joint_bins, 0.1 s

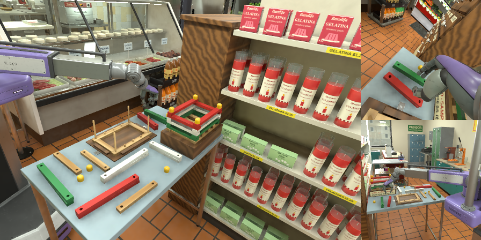R joints -30 87 209 27 -61 -51, 665 454 124, 0 -1 -100, 30 96 -1, 33, tips 15 24 122, 23 71 123, 6 72 123, -8 32 78, -18 32 71. Torso joints 704. Base. Camera 1197 -479 656, -29 81 -50, 92 39 9

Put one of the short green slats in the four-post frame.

125 125 139 130 131 125 89 128 128 128 128 128 128 128 128 128 128 128 128 128 128 128 128 128 128 128
